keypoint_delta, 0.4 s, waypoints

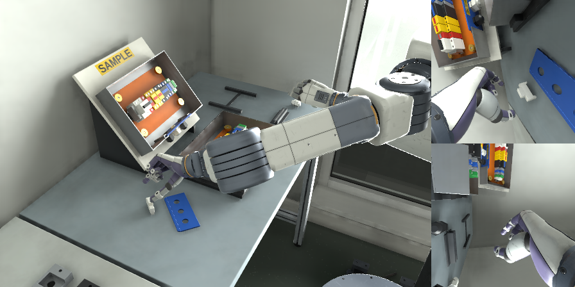R 272 695 1234, -33 37 87, -89 -43 -16, 17, tips 15 24 124, 15 69 126, 7 43 74, -10 41 66, -22 39 59. L -175 764 849, -75 59 -30, 37 -1 -93, 42, tips 15 -8 124, 14 -86 126, 6 -44 74, -10 -40 66, -21 -39 60. Base. Camera 837, 0 59 81, 100 0 0

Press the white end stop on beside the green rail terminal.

R550507453497497499505501500t500500500i500500500m500500500l500500500 L461475484574567517565567539t501508500i501492500m500500499r500500499l501500500 B500500500
